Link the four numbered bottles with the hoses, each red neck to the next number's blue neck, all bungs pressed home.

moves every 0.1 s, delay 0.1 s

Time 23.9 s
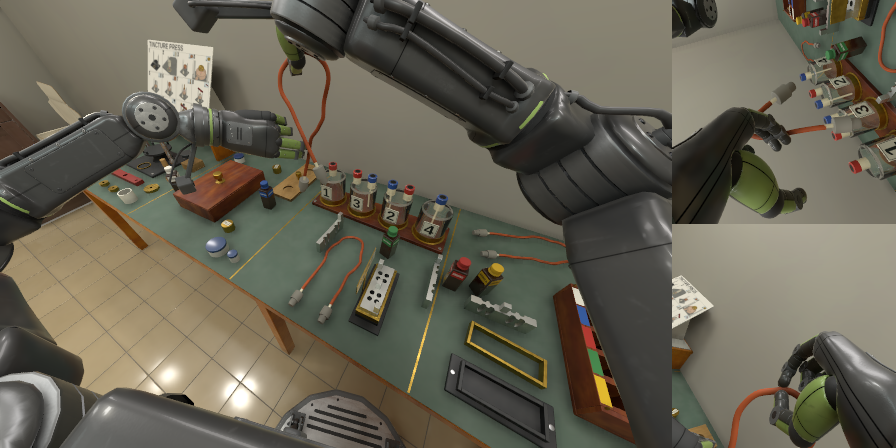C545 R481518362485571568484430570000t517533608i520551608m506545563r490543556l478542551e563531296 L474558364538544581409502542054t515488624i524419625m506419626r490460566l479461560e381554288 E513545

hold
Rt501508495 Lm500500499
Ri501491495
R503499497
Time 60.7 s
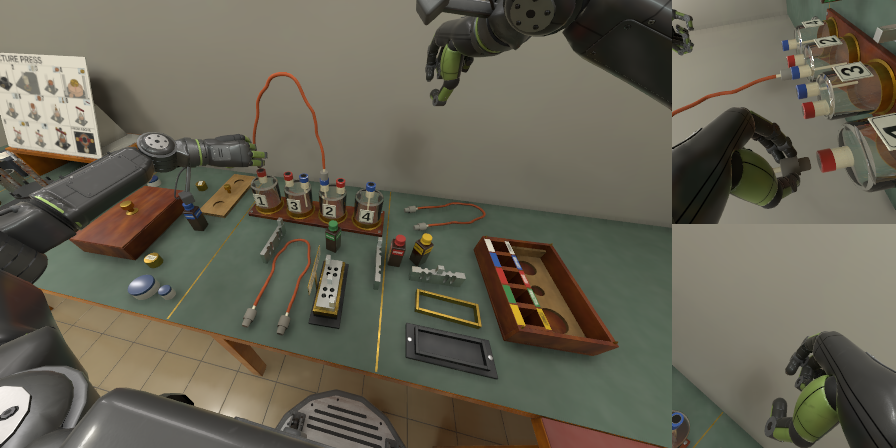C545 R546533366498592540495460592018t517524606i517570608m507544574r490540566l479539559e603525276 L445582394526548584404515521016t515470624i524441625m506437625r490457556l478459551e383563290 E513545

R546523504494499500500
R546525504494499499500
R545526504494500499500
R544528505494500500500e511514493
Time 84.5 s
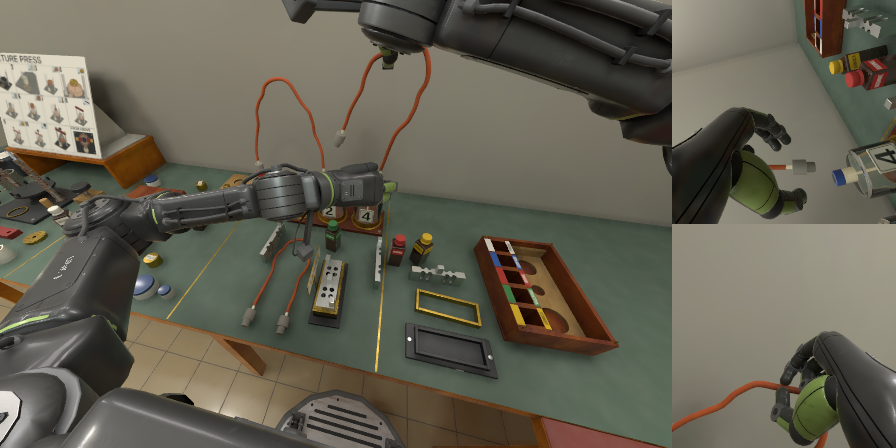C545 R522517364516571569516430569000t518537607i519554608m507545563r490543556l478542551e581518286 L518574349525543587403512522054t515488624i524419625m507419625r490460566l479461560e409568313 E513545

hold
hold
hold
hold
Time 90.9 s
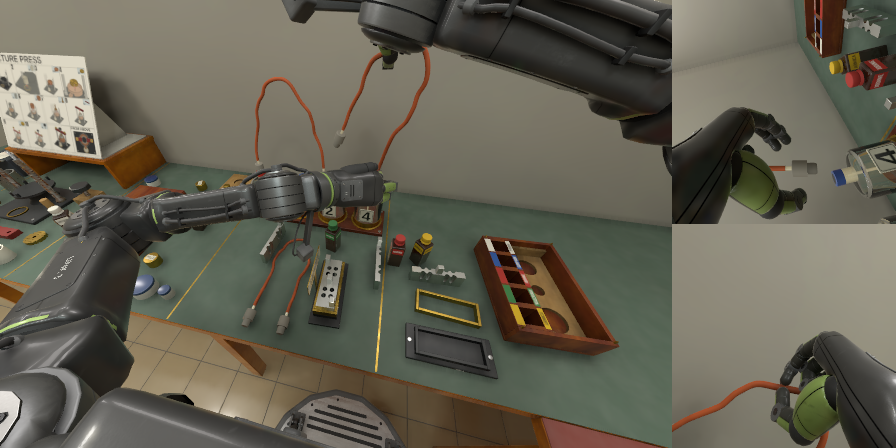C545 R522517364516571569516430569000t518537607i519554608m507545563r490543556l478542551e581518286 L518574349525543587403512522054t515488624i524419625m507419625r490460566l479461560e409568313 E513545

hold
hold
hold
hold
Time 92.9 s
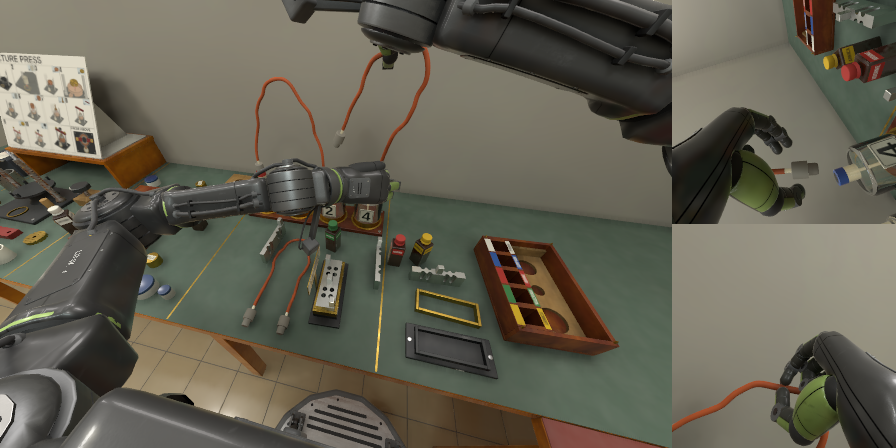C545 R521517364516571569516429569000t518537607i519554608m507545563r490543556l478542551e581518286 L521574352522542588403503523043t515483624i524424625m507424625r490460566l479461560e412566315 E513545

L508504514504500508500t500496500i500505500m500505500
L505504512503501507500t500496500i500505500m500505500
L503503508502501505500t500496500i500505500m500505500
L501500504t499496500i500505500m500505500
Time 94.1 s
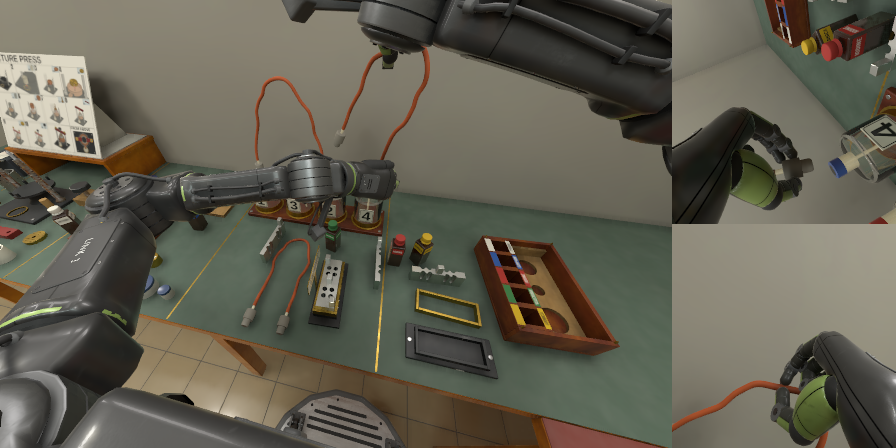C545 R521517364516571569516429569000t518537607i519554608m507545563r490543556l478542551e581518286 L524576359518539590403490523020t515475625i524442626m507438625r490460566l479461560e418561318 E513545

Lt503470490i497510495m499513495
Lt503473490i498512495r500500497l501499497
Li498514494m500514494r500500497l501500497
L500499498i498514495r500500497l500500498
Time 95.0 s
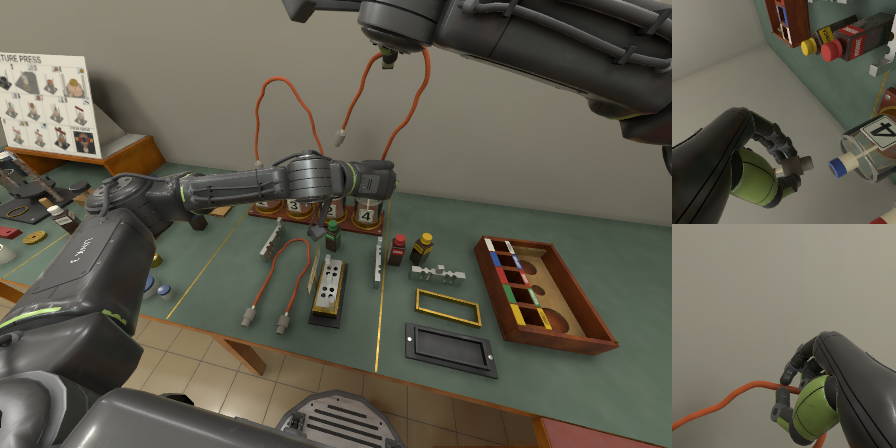C545 R521517364516571569516430569000t518537607i519554608m507545563r490543556l478542551e581518286 L523577359518539590403490523016t515471624i524441626m507439625r490459559l479460553e418561318 E513545

R500500499 L501499506500500498500r500499498l500499498
R500502500 L501498515500500495500
R500505502 L502499523499500492500
R500507503 L502501528499500489500m498515494r499499499l500499500
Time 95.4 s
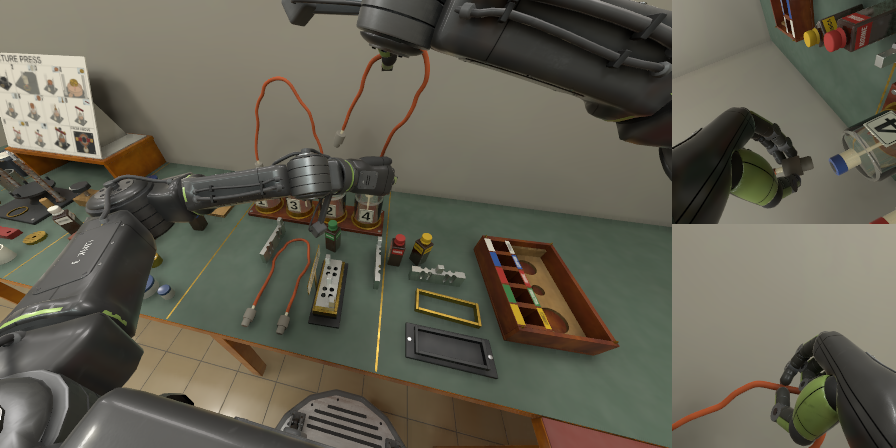C545 R521518364516571569516429569000t518537607i519554608m507545563r490543556l478542551e581518286 L524576364520539590403495523016t515471624i524441626m507439625r490458556l478459551e417562318 E513545

R500509503e500503502 L502505526499500488500
R500510504e500503502 L501507521499500488500
R500509504 L501508512499500490500
R500510504 L501508505499500493500
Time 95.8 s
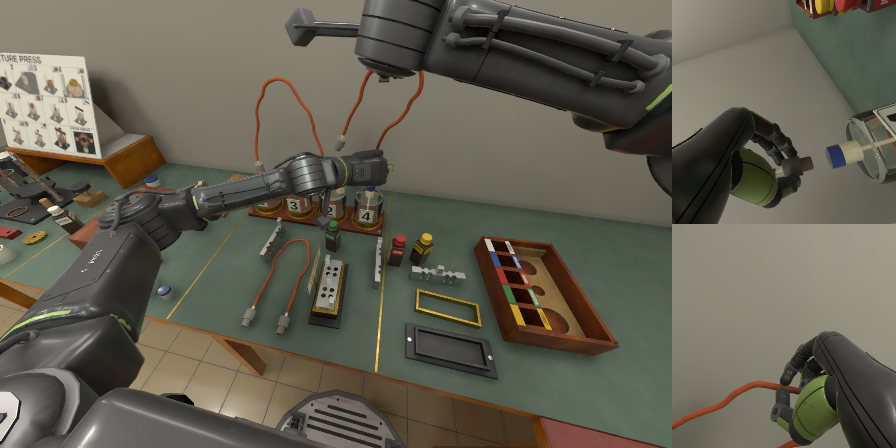C545 R521523366516571569516429569000t518537607i519554608m507545563r490543556l478542551e581520287 L525579374526537589403512523016t515471624i524441626m505440626r490458556l478458551e417569316 E513545

R501509503 L501504500t502481494i498510496m501511495r500499500
R501507503 Lm501510495
R501505502 Lt501481494
R500503501 Li498509497
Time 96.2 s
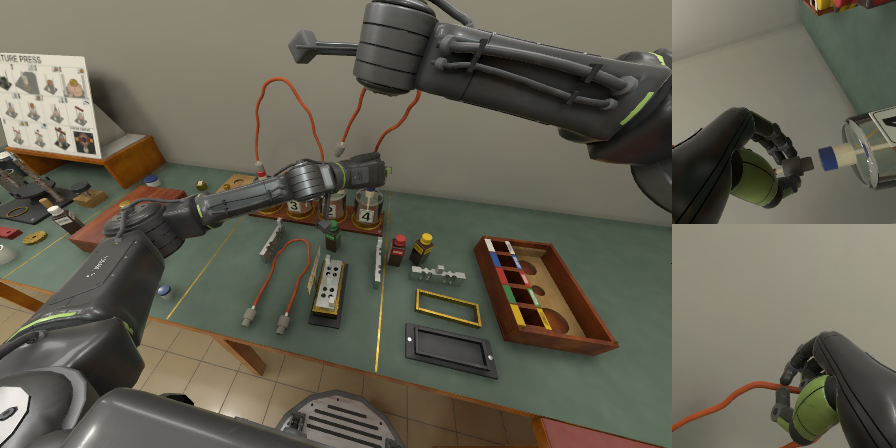C545 R521527368516571569516429569000t518537607i519554608m507545563r490543556l478542551e581522288 L525581375528537589404517523016t515471624i524441625m506439625r490457556l478458551e417574315 E513545

hold
hold
R501499498
hold
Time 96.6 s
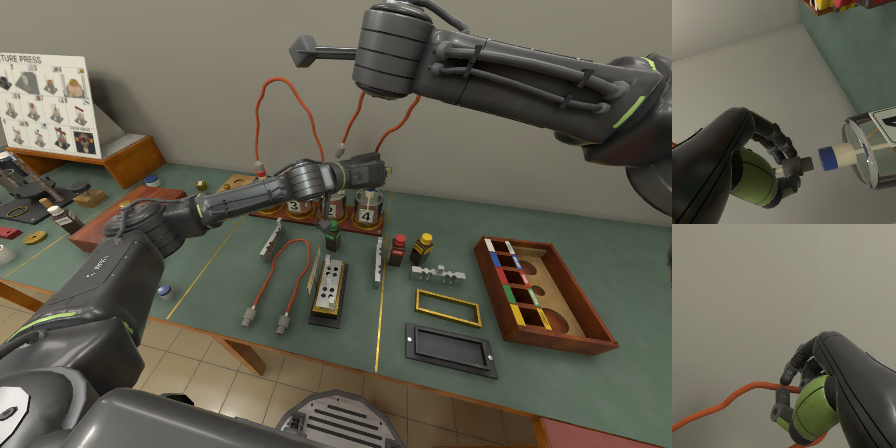C545 R521528369516571569516430569000t518537607i519554608m507545563r490543556l478542551e580523289 L525581375528536589404517523016t515471624i524441626m507439625r490457556l478458551e417574315 E513545

hold
hold
hold
hold
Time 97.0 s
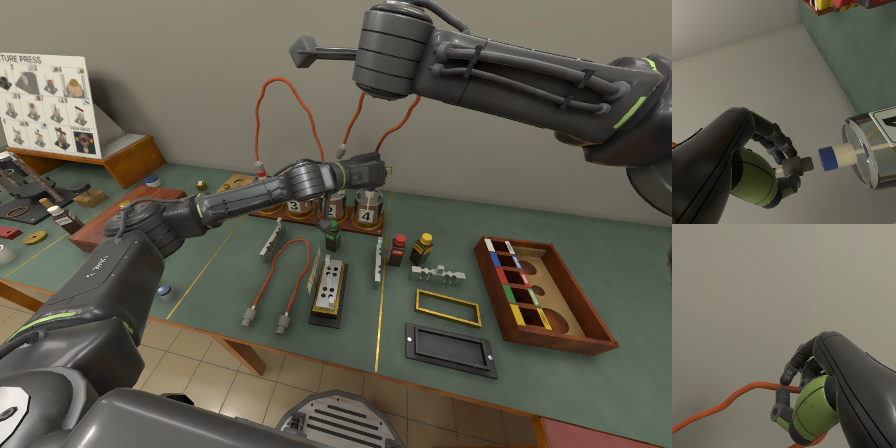C545 R521528369516571569516430569000t518537607i519554608m507545563r490543556l478542551e580523289 L525581375528536589404517523016t515471624i524441626m507439625r490457556l478458551e417573315 E513545

hold
hold
L501502499
L501506499499500500500
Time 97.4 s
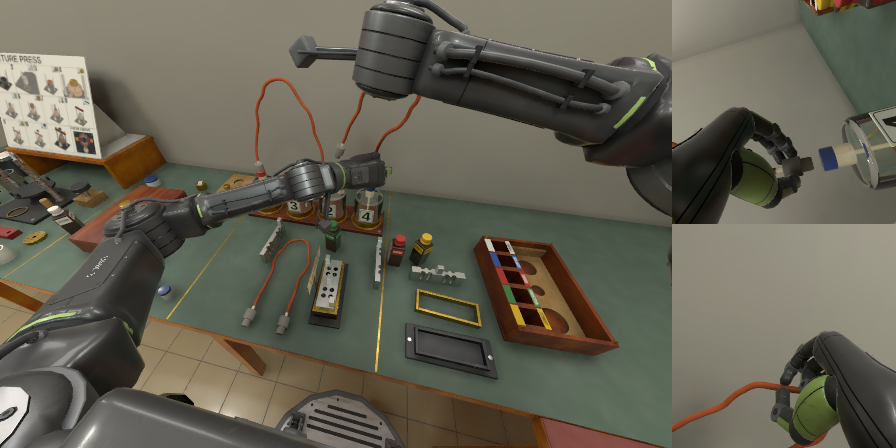C545 R521528369516571569516430569000t518537607i519554608m507545563r490543556l478542551e580523289 L525581375528536589404517523016t515471624i524441626m507439625r490457556l478458551e417573315 E513545

L501506499
L501505498t502481495m499512495
L500505499
L499506499
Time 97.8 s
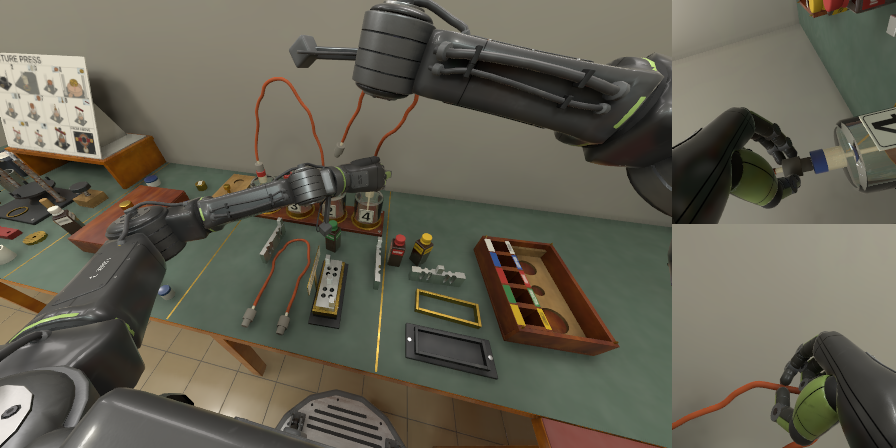C545 R521528369516571569516430569000t518537607i519554608m507545563r490543556l478542551e580523289 L525584375528537589404517523016t515471625i524441626m506439625r490457556l478458551e417575315 E513545

L498507500
L498508501t503478493i498510496m499513494
Lt504476492i497512496m499515493
L498504501t504474490i497513495m500516492
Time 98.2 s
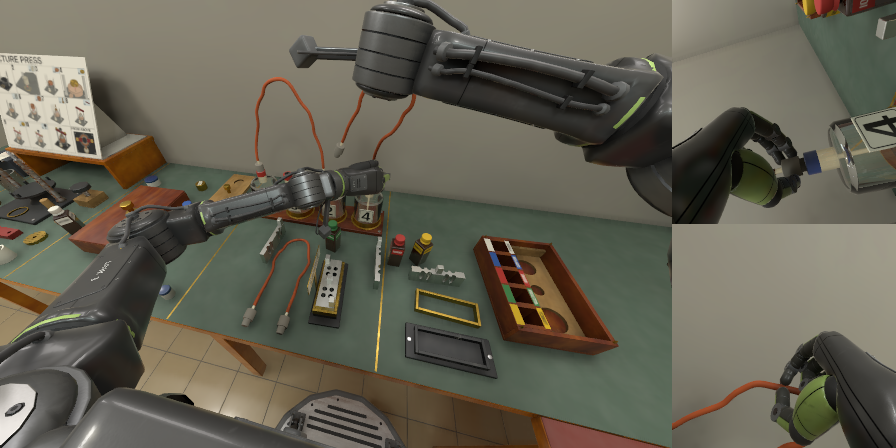C545 R521528369516571569516430569000t518537607i519554608m507545563r490543556l478542551e580523289 L525586375528537589404517523016t514471625i524441625m505439625r490457556l478458551e417577315 E513545

hold
R500499499
L499504501499499501500t503475491
L498505501
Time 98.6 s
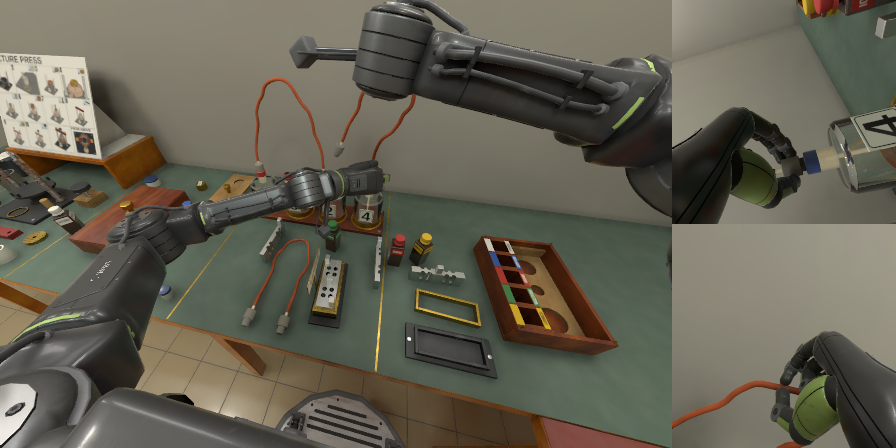C545 R521528369516571569516430569000t518537607i519554608m507545563r490543556l478542551e580523289 L525586375528537589404517523016t515471624i523441625m508439625r490457556l478458551e417577315 E513545

L498507501
L497511501
L496514502
L495516503
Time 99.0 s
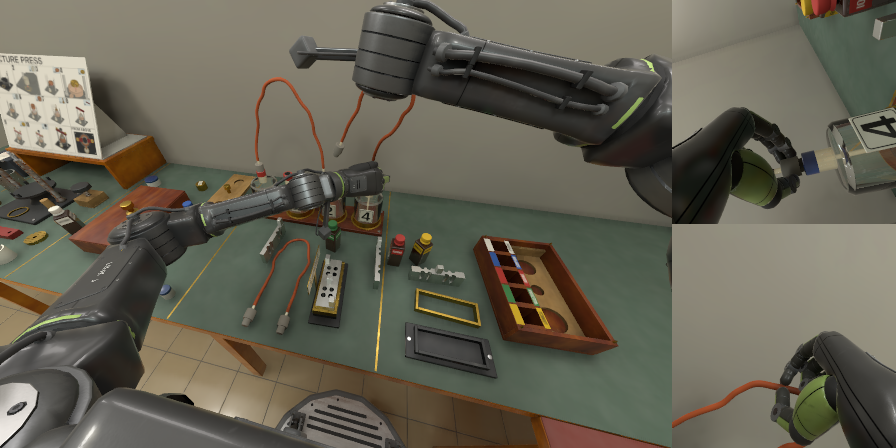C545 R521528369516571569516429569000t518537607i519554608m507545563r490543556l478542551e580523289 L525587375529536589404518524016t513471624i523441625m508439625r490457556l478458551e417578315 E513545

L494518504
L494519505t505474491m498514494
L493515506
L492514506
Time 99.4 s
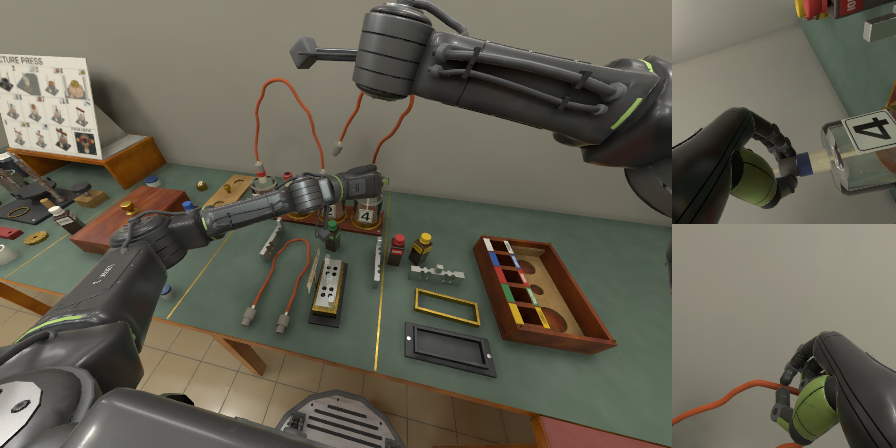C545 R521528369516571569516429569000t518537607i519554608m507545563r490543556l478542551e580523290 L524589376529535589405518524016t511469624i523440626m507437626r490457556l478458551e416579314 E513545

L491514506
L492514504
L493514503
L495511502
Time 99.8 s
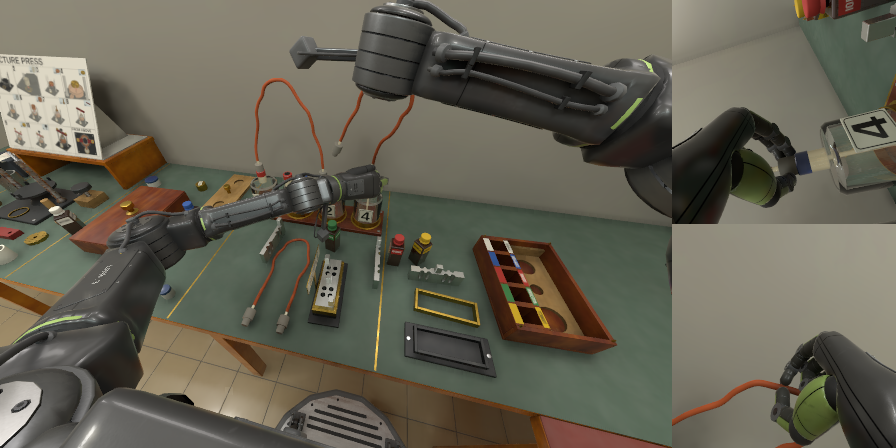C545 R521528369516571569516429569000t518537607i519554608m507545563r490543556l478542551e580523290 L524589376530535589405518524016t511468623i523438626m507436626r490457556l478458551e416579314 E513545

L497505502
L499499502
L501495501
L502493499
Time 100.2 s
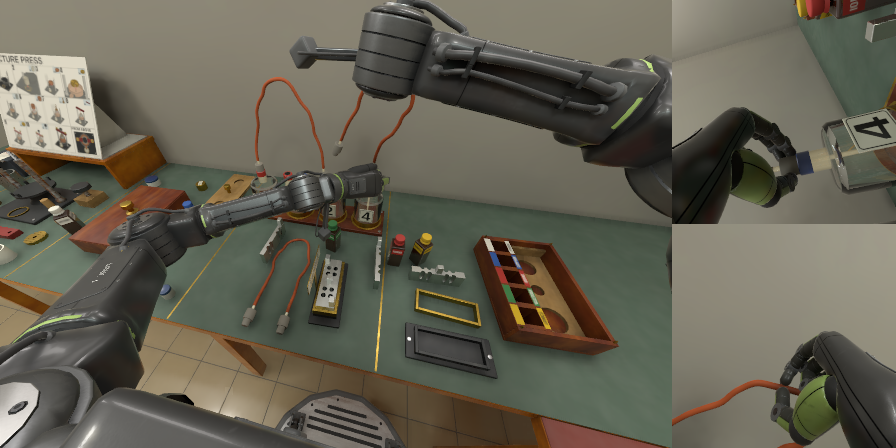C545 R521528369516571569516430569000t518537607i519554608m507545563r490543556l478542551e580523289 L525588375528537588404517523016t513469624i523439626m508436626r490457556l478458551e417578314 E513545

hold
L501494499
Lt502475490m498515494
hold
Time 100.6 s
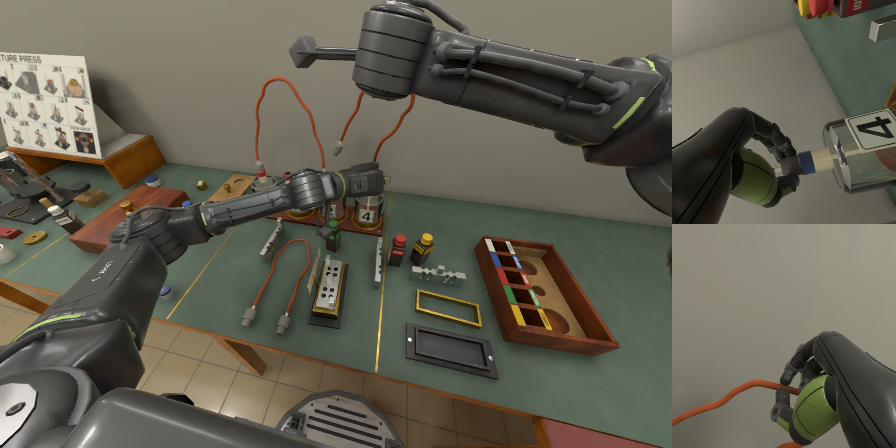C545 R521528369516571569516430569000t518537607i519554608m507545563r490543556l478542551e580523288 L525587375527538588404517522016t514470624i524440626m508437626r490457556l478458551e417577314 E513545

hold
hold
L501497499t501479493i499510497m498511496
L501499499t500492498i500504499m499504499
Lt500501500i500499500m500499500
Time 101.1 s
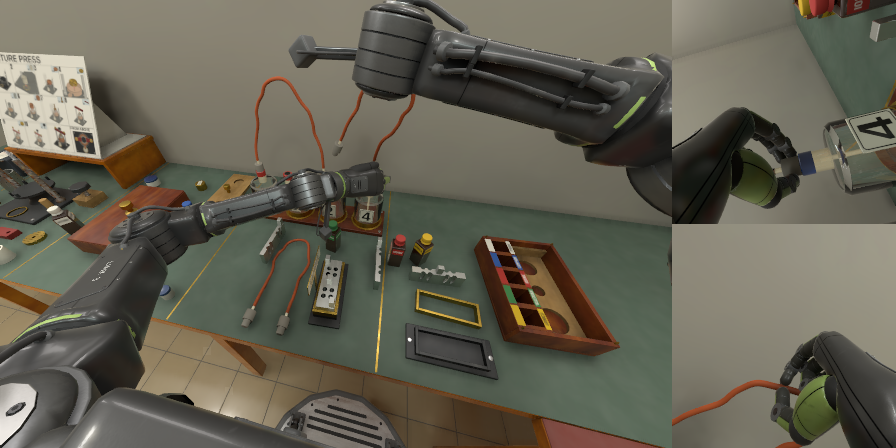C545 R521528369516571569516430569000t518537607i519554608m507545563r490543556l478542551e580523288 L525587375527538588404517522016t514470624i524440626m507438626r490457556l478458551e417577314 E513545

L501499498t500503500i499497500m501497500
L499498493t500504500i499495500m501495500
L496498486t500514499i499483499m500485499r500500503l500500502
L493496479500500501500t501516500i500481500m499483499r500501504l501502505
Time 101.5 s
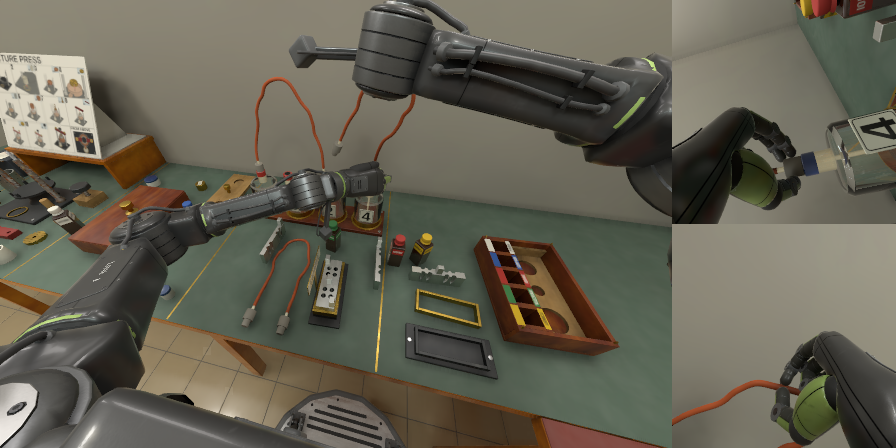C545 R521528369516571569516430569000t518537607i519554608m507545563r490543556l478542551e580523289 L525587374527537589404517523023t514474624i524437626m508435626r490457556l478458551e417578314 E513545

L490492474501501503500t501511500r500504505l501503504
L485486473503502507500i500494500m499495500r500502505l501502505
L479480474505503511500r500499504l500500503
L473474482506504513500r500499503l500500503
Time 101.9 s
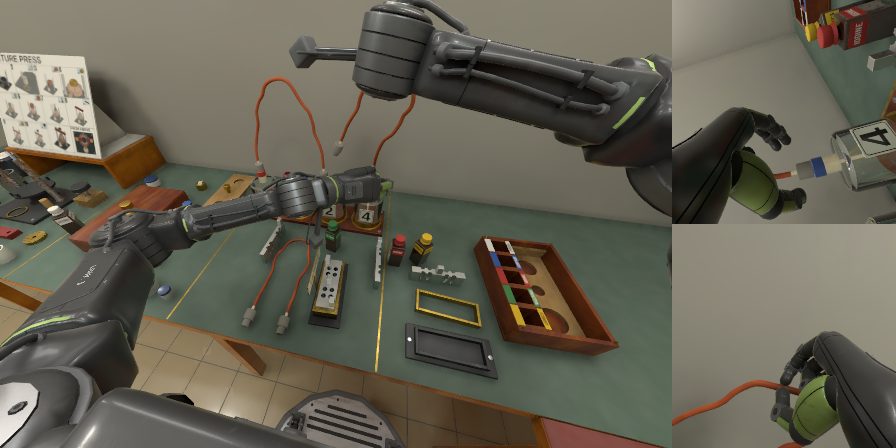C545 R521528369516571569516430569000t518537607i519554608m507545563r490543556l478542551e580523289 L520583364527537589404512524054t515488624i523419626m507418625r490460562l479461556e411575312 E513545

L470470491506504513500r500500502
L470468501506504512500
L473469507505503511500r500501501
L478474512504503511500
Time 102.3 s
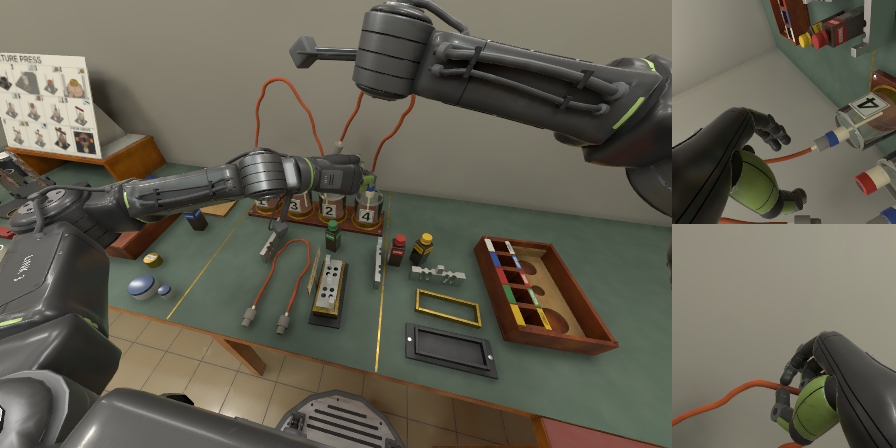C545 R521528369516571569516430569000t518537607i519554608m507545563r490543556l478542551e581523289 L507571360526532591405491530054t515488624i523419626m506419626r490459565l478461559e400559308 E513545

L485481513504503510500r500500501
L493488512503502507500
L498494509502501505500
L501497504e501495501
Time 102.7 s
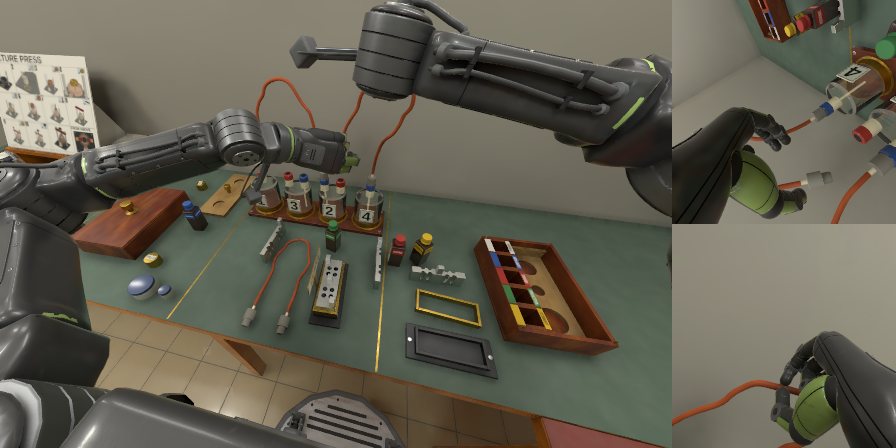C545 R521528369516571569516430569000t518537607i519554608m507545563r490543556l478542551e581523289 L500562366525531592409476533054t515488624i523419626m506419626r490460566l478461559e397550306 E513545

hold
L501499498501500500500
hold
L500498499500500500500
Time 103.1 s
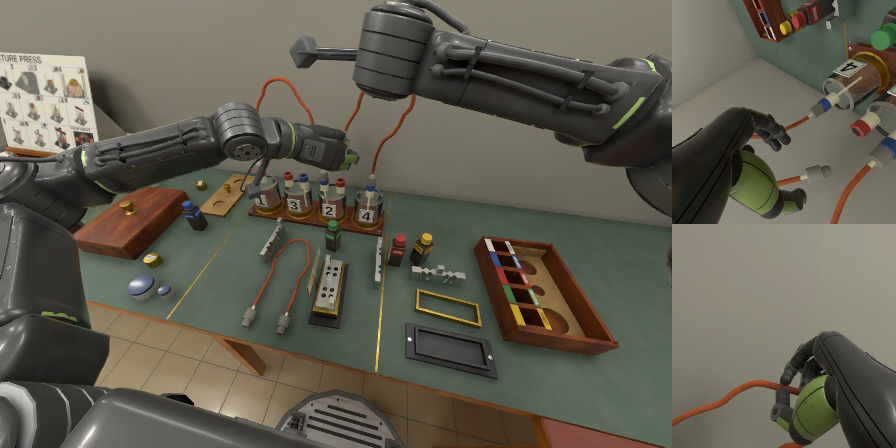C545 R521528369516571569516430569000t518537607i519554608m507545563r490543556l478542551e581523289 L500562367525530592409473533054t515488624i523419626m506419626r490460566l478461559e397548306 E513545

hold
hold
L501501503t500495500i500505500m500505500
L501503508499500501500
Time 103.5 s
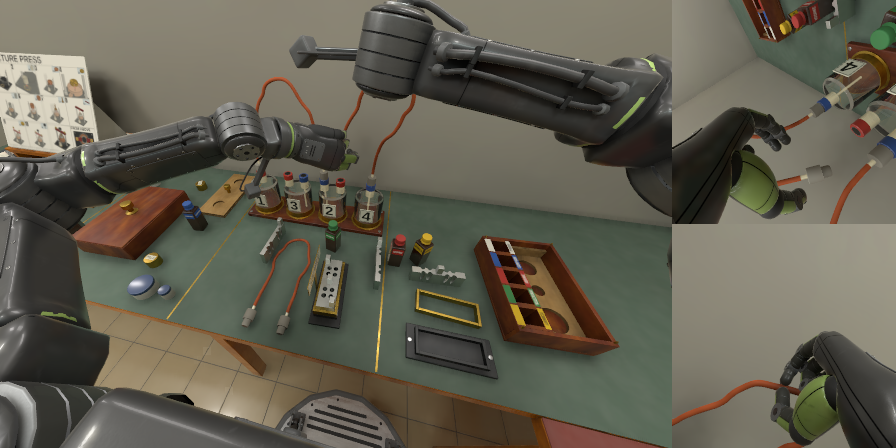C545 R521528369516571569516430569000t518537607i519554608m507545563r490543556l478542551e581523289 L499562367525530592409473533054t515488624i523419626m506419626r490460566l478461559e397548306 E513545

L502504513498499501500t500495500i500505500m500506500
L503505517498499501500t500496500i500505500m500506500
L505507518498499501500t500496500i500505500m500506500
L505506517499499501500t500496500i500506500m500506500
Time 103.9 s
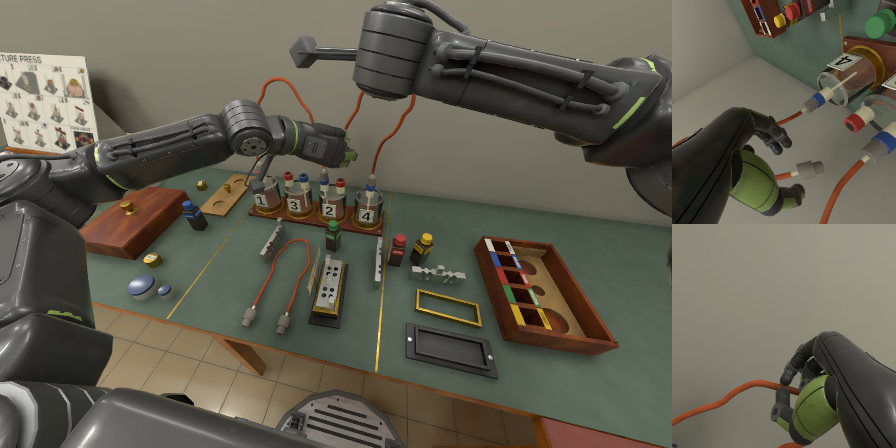C545 R521528369516571569516430569000t518537607i519554608m507545563r490543556l478542551e581523289 L500564373524532592409473533042t515483624i523425626m506425626r490460566l478461559e400548308 E513545

L504504513t500496500i500506500m500506500
L503502509500500501500t500496500i500506500m500506500
L502501504t500496500i500506500m500506500
L501499500t500496500i500506500m500506500
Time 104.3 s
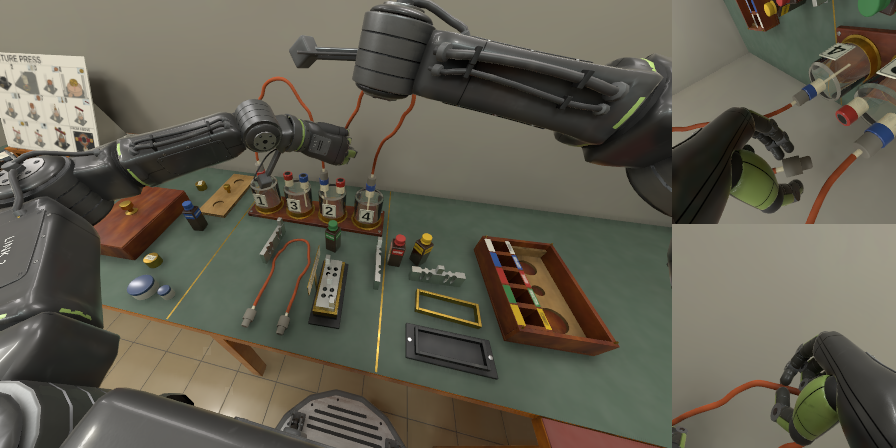C545 R521528369516571569516430569000t518537607i519554608m507545563r490543556l478542551e581523289 L501567380522534591410472532030t515478624i523432626m506433626r490460566l478461559e404549310 E513545

Lt500496500i500506500m500506500
Lt500495500i500506500m500506500
Lt500498500i500506500m500501500
Lt499500500i500506500
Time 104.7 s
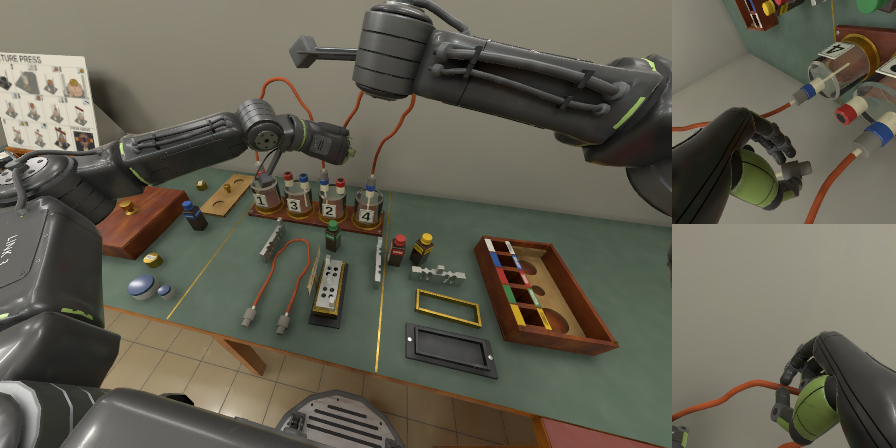C545 R521528369516571569516430569000t518537607i519554608m507545563r490543556l478542551e581523289 L501567380522534591410472533019t516474625i523440626m506439627r490460566l478461559e404549311 E513545

Li500506500
Li500507500m500501499
Lt501489498i499504498m500506498r500500499
Lt502481495i499505496m500509496r500500497l501500497
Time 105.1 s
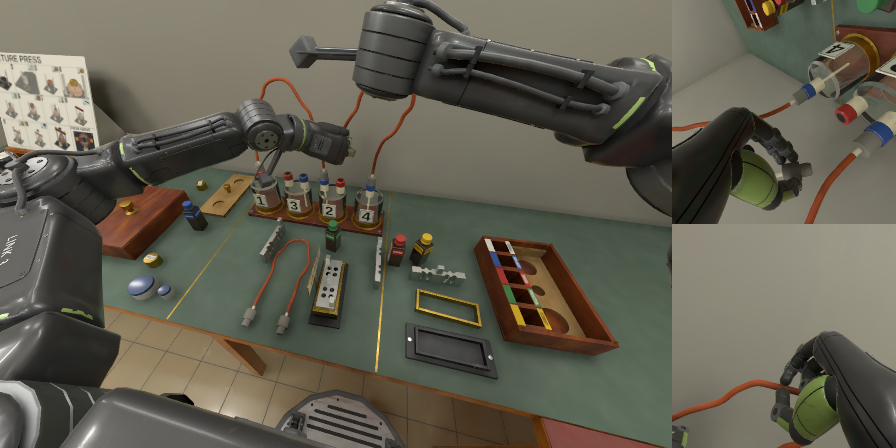C545 R521528369516571569516430569000t518537607i519554608m507545563r490543556l478542551e581523289 L501567380522534591410472532018t515475625i524446626m506439626r490460566l478461559e404549311 E513545

Lt502486497i499501498m500506498
Lt501488497i499503499m499507497r500500497
Lt500491498i499503499m499506498
Lt500497499i500502499m500502499r500500501
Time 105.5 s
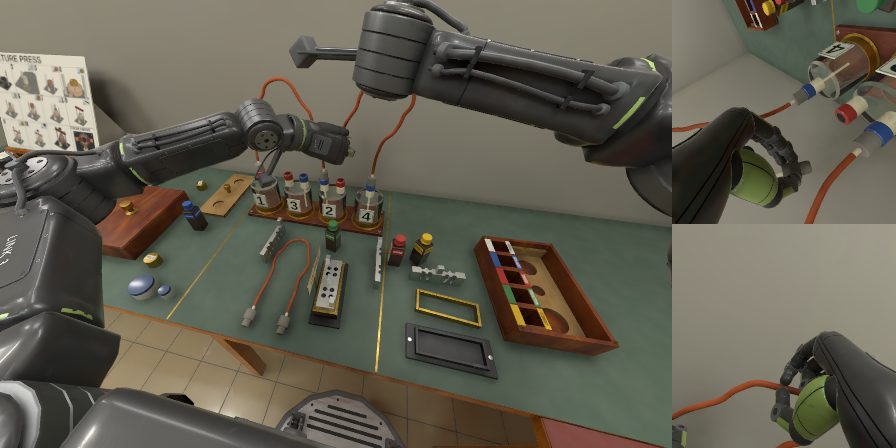C545 R521528369516571569516430569000t518537607i519554608m507545563r490543556l478542551e581523289 L501567380522534591410472532011t516470624i523447625m507441626r490460563l479461556e404549311 E513545

Lt500501500i500499500m501499500l500500501
Lt500503500i500497500m501497500
Lt500505500i500495500m500495500
Lt499517500i500479500m500481499r500500501l500500501
